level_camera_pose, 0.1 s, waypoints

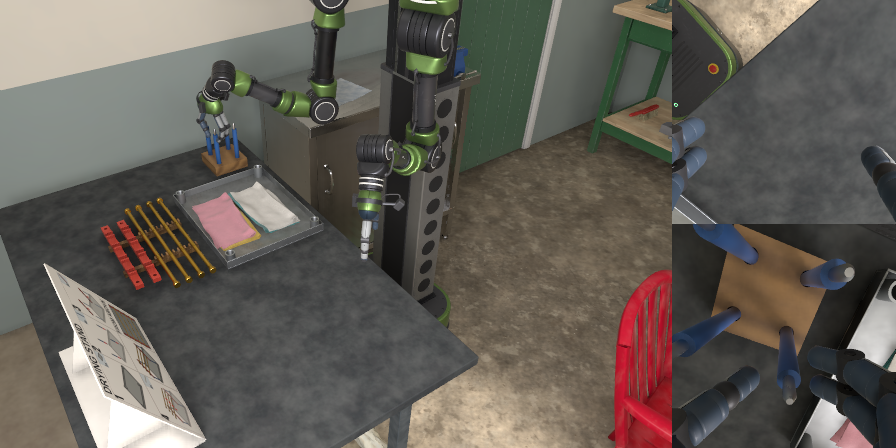R -410 975 1774, 0 100 0, 87 0 -50, 35, tips 0 -26 145, 12 25 146, -12 26 147. L 79 956 1192, -1 100 0, -17 0 -99, 113, tips 0 66 146, 12 -64 146, -12 -64 147. Base. Camera 1918, 0 61 80, 100 0 0
R398744694500600500587500450035t500500500i500500500m500500500 L520739548499600500483500401113t500500500i500500500m500500500 B500500500

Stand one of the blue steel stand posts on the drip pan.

R398746694500600500587500450035i500499500m500501500 Lt500499500i500500501
